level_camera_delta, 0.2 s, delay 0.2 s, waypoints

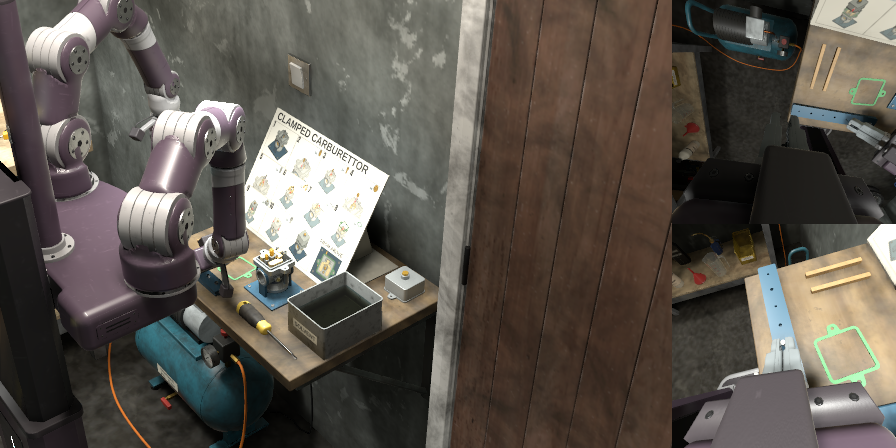R -302 1219 1672, -39 71 59, 83 0 56, 5. L -384 1076 1860, 1 100 1, 63 0 -78, 12. Base. Camera 1255, 0 55 83, 100 0 0

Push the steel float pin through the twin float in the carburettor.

R504471496496511506495 L500500501500500499500 B500500501
